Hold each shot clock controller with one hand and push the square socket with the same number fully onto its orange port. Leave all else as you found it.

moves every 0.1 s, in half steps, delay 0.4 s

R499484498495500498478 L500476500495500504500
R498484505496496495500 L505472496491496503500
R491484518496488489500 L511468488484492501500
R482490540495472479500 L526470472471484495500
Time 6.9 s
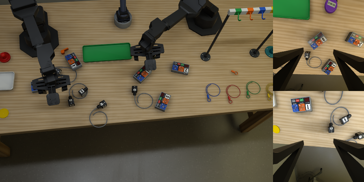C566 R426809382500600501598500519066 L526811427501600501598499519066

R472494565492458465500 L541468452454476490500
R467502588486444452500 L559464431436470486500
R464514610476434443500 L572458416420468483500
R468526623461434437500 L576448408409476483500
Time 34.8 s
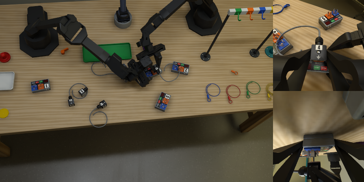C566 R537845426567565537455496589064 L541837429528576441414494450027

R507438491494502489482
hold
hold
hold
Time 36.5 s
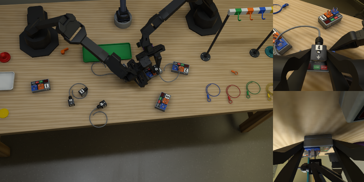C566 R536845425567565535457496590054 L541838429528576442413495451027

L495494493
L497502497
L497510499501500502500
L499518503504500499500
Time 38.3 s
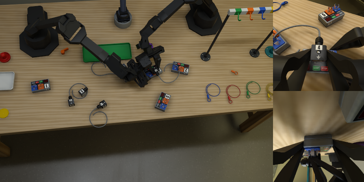C566 R536845425567565535457496590054 L541841428529576442413496450027

L489446493492502507500
L487426494488502508500
L485408494486502507500
L485398494484502508500
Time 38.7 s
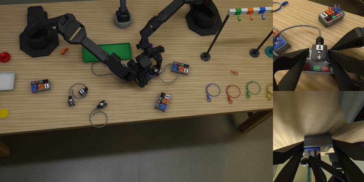C566 R536845425567565535457496590054 L541841428530576442413496450042

L486402496483502506500
L489412498485500505474
L490428497
hold
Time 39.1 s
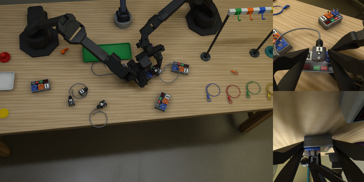C566 R536845425567565535457496590054 L541837428530575440413495450042

hold
hold
hold
L492456496
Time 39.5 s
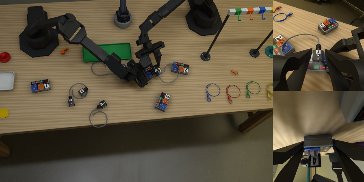C566 R536845425567565535457496590054 L540831429531572438413495450023

L493480498495502504500
L494504500498502501500
L496514499
L498520501
L498516501
L498510501500502500500
L499516504504500499500
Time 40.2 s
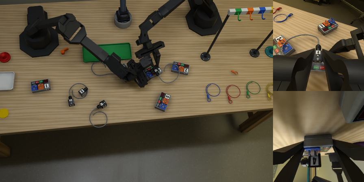C566 R536845425567565535457496590054 L540830428531571437413494451016

L503526509508500497500
L506538513515508488500
L508548516519512483500
L508552516512494498500
